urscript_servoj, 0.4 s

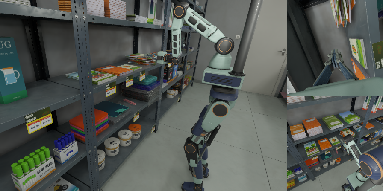R joints -12 51 -21 132 2 -91 107, 628 -70 1068, 100 -7 0, 0 1 -100, 0. Torso joints 428. Base. Camera -38 1193 1263, 44 -82 -38, -87 -49 5
servoj([-0.2074, 0.8952, -0.3714, 2.3069, 0.0398, -1.5890, 1.8649])
rq_move(255)
set_torso([0.428])
set_base([0.000, 0.000, 0.0000])

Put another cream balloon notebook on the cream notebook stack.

servoj([-0.0735, 0.8222, -0.5227, 2.2581, -0.2106, -1.4641, 1.9706])
set_base([0.000, 0.000, 0.0001])
